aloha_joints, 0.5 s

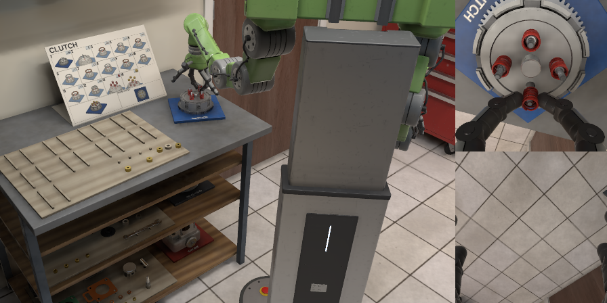R joints 20 -36 60 95 105 165 -6, 349 -296 85, 0 0 -100, 0 100 0, 126, tips 18 -74 147, 18 74 147, -18 74 147, -18 -74 147. L joints 27 26 32 49 128 138 -18, 558 442 94, -1 -1 -100, 48 88 -1, 126, tips 18 102 129, 18 -104 128, -18 -14 148, -18 14 148. Torso joints 734. Base. Camera -1206 246 976, 83 3 -55, 6 -100 3
[0.477, 0.455, 0.557, 0.862, 2.233, 2.409, -0.321, 1.00, 0.018, 0.102, 0.129, 0.018, -0.104, 0.128, -0.018, -0.014, 0.148, -0.018, 0.014, 0.148, 0.357, -0.636, 1.043, 1.658, 1.829, 2.880, -0.099, 1.00, 0.018, -0.074, 0.147, 0.018, 0.074, 0.147, -0.018, 0.074, 0.147, -0.018, -0.074, 0.147, 0.734, 0.000, 0.000, 0.000]

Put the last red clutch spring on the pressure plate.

[0.476, 0.454, 0.523, 0.876, 2.266, 2.364, -0.288, 1.00, 0.018, 0.102, 0.129, 0.018, -0.105, 0.126, -0.018, -0.002, 0.143, -0.018, 0.002, 0.143, 0.357, -0.636, 1.043, 1.658, 1.829, 2.880, -0.099, 1.00, 0.018, -0.074, 0.147, 0.018, 0.074, 0.147, -0.018, 0.074, 0.147, -0.018, -0.074, 0.147, 0.734, 0.000, 0.000, 0.000]
